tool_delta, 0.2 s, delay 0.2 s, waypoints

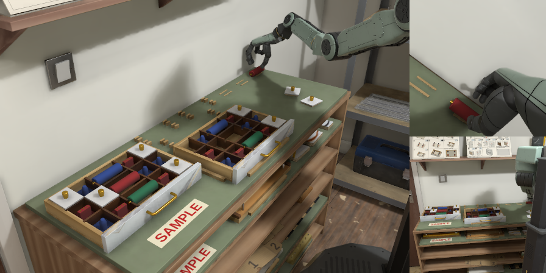R 242 707 1854, -12 99 8, -81 -14 57, 41, tips 19 26 148, 31 86 150, 8 87 150, -13 49 80. Base. Camera 777, 0 51 86, 100 1 0

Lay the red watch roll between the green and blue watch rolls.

R503495517500500499499t500500500i500499500m500498500r500500500 B500500501
